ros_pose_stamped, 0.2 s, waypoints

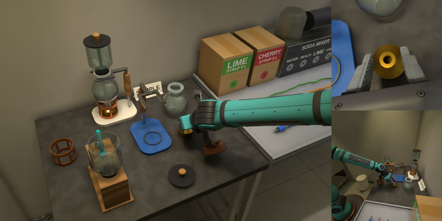R 697 0 56, 61 -27 -74, -40 -92 0, 42. Camera 201 623 811, 53 -54 -66, -71 -70 0
pose: {position: {x: 0.6975, y: 0.0005, z: 0.0556}, orientation: {x: 0.913, y: -0.192, z: 0.352, w: 0.073}}
gripper: {position: 0.0420}

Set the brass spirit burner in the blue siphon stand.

pose: {position: {x: 0.6982, y: 0.0006, z: 0.0555}, orientation: {x: 0.913, y: -0.192, z: 0.352, w: 0.073}}
gripper: {position: 0.0160}
